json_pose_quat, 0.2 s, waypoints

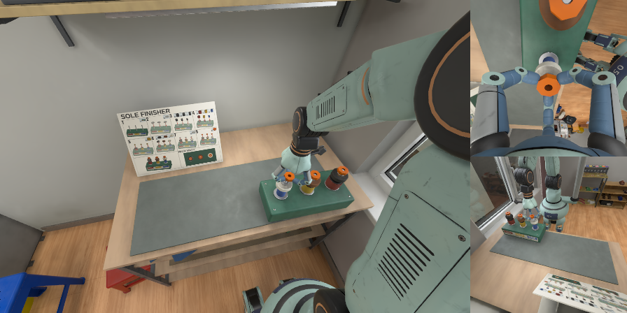R 354 -62 998, 0 1 -100, -92 39 1, 29, tips 0 -23 132, 20 11 132, -19 11 131. Base. Camera 48 194 1534, 63 -13 -76, -21 -98 0
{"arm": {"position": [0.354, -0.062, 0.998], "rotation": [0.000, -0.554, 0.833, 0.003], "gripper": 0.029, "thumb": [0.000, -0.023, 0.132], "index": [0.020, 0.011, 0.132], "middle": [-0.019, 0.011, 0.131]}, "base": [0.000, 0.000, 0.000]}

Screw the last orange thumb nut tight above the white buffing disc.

{"arm": {"position": [0.354, -0.062, 0.992], "gripper": 0.014, "thumb": [0.000, -0.019, 0.129], "index": [0.012, 0.006, 0.128], "middle": [-0.012, 0.007, 0.128]}}
